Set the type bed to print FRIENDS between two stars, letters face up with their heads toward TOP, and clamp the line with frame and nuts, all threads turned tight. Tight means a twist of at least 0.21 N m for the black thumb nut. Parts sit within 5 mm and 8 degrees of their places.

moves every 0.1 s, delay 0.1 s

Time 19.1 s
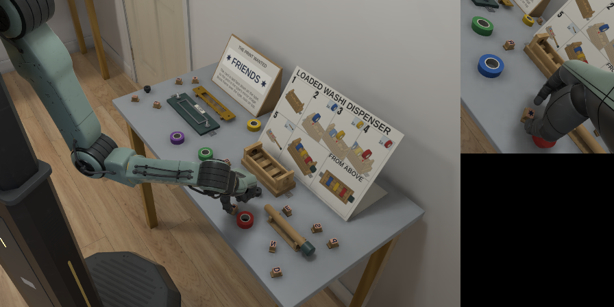C544 R506741448500600500556500583017t520531648i520581650m508553589r487548580e413693450

R500508500t500506499i500496499m500500498r500500498
R499504500t500501500i500498500m500499500r500500499
Rt500502500
Rt500498501i500502501m500500501r500500501
Rt500500501i499500500
Rt500505499i500495499m500500498r500500499
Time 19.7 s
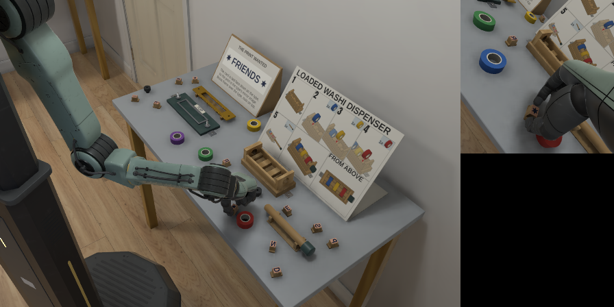C544 R506743448500600500556500583014t520533649i520580650m508552589r487548579e413693450

Rt500503500i500497500m500500501r500500501
Rt500505500i501497501m500500501r500500501
Ri500497501r500500501
Rt500504500i501495500
Rt500505500i501493500
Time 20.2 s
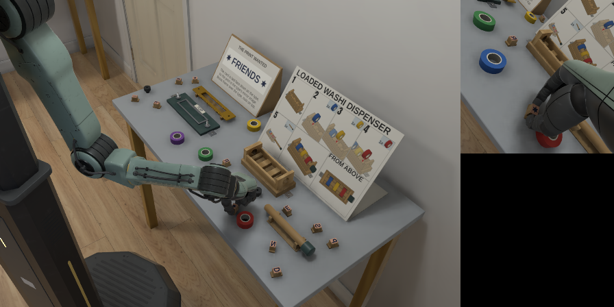C544 R506743448500600500556500583006t520539649i521575651m508552590r487548580e413693450

Rt500503499i500496499
Rt501507498i501493498m500500497r500500497
Rt501511496i502489496m500499496r500500496
hold
Rt500511497i501489497m500500496r500500496
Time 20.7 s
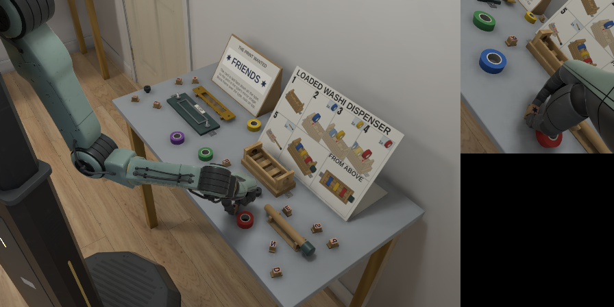C544 R506743448500600500556500583004t520540648i522574650m508551586r487548576e413693450

Rt501511497m500500496
Rm500500496r500500497
Rm500500496r500501497
R500498500
R500488501m500500496r500501497
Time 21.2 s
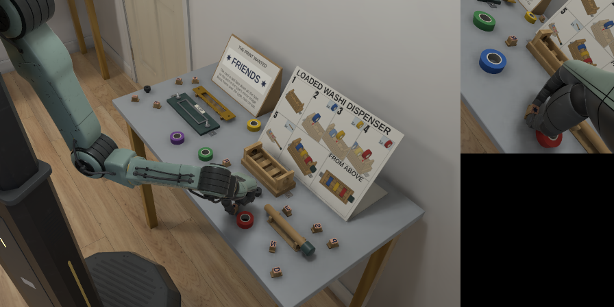C544 R506743448500600500556500583004t520540648i521574651m508552580r487549571e413693450

R499476503
R496469514500502500500m500501497r500501497
R492468526500504500500
R487475541501505500500
R483483553501506500500m500501499r500501499
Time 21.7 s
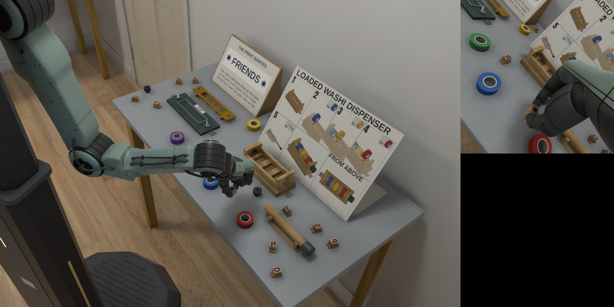C544 R503728459501600500560500580004t520540648i521574651m508553576r487551568e408695454

R481491559501507500500
R481497559501507500500
R482500558501507500500
R482500555501507500500
R483500553502506500500
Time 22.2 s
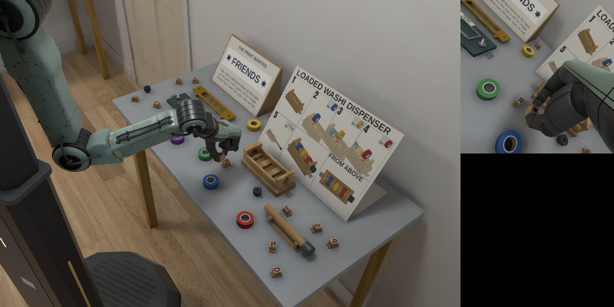C544 R493725491500600499571500571005t520540648i521574651m508554576r487551567e394696459

R484501551502506499500
R484501550501506499500
R484500551501506500500
R484500551502506500500
R485501551502506500500
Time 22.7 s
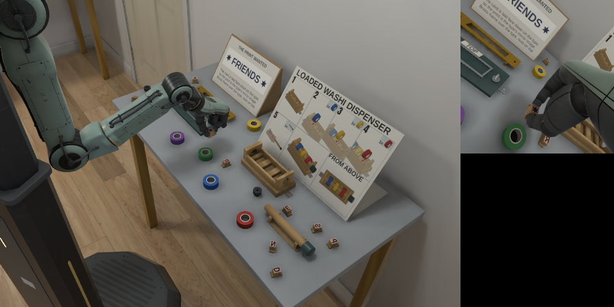C544 R484725522501600501580499561005t520540648i521574651m508554576r487551567e392696459

R484501551501506500500
R483504553501506499500
R483508554501506499500
R486513546501505500500
R490519532501504500500
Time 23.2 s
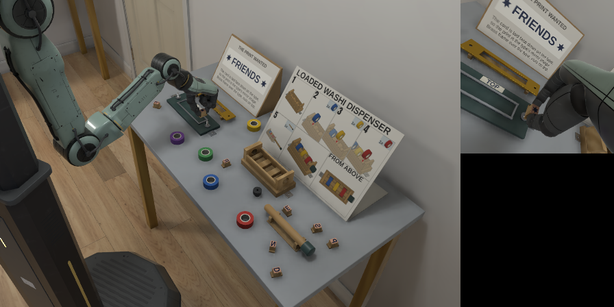C544 R477729548502600501585498552005t520540648i521574651m508554576r487551567e398696466

R495521517
R498520506
R500513500
hold
hold
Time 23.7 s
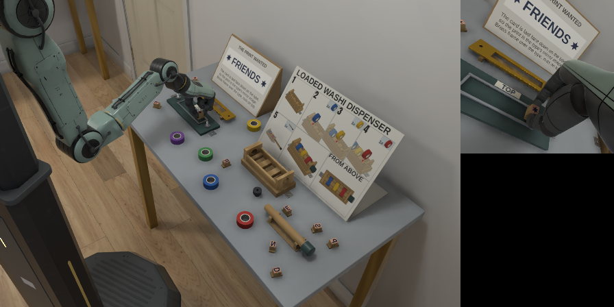C544 R475737552502600501586498550005t520540648i521574651m508554576r487551567e398696466

R502501497501500500500
R503502495
R502502496
R501502498
R500503499500499500500
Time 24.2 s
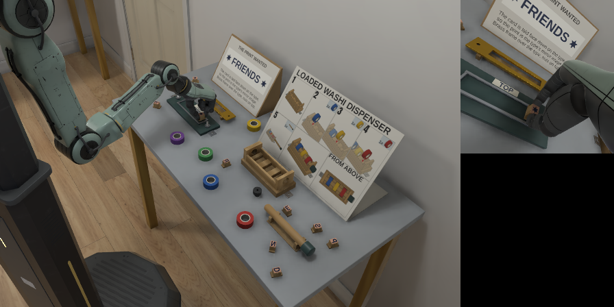C544 R476738551502600502586497550005t520540648i521574651m508554576r487551567e397696465

R500505500
R501505500
R501504500
hold
hold
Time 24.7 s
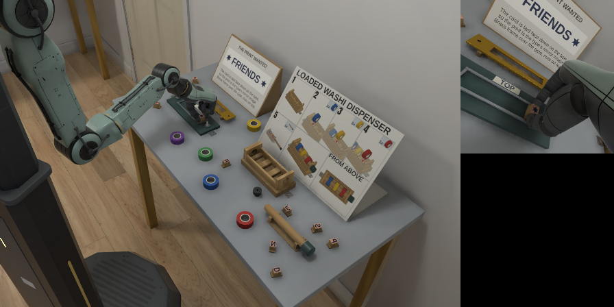C544 R477740551502600502586497551005t520540648i521574651m508554576r487551567e397696465

hold
Rt501505499i501494499
Rt500499500i500499500
Ri500501500
hold
Rt500499500i500501500
Ri500501500
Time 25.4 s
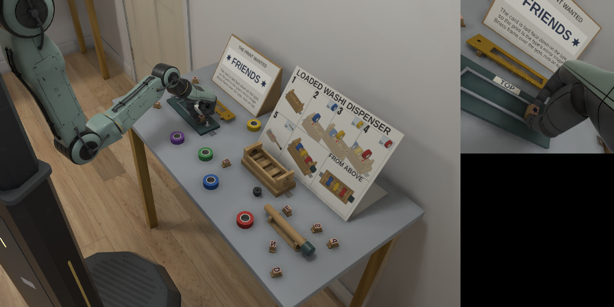C544 R477740551502600502586497551008t519538649i521576651m508554576r487551567e397696465

Rt500495500i499505500m500500501r500500501
Rt500494500i499506499m500500502r500498506
Rt500496500i499504499m500499508r500497508
Rm500499506r500497508
Ri500499500m499499509r500499506
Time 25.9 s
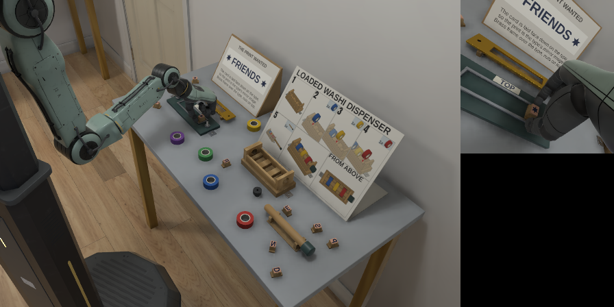C544 R477740551502600502586497551015t519532649i520581650m508553582r487548576e397696465

Ri500499500m499500506r500500504
R499493500m500500506
R499482500500499500500
R495477503500492500500t500498500i500501500m500500502r500500501
R487480507500482500500
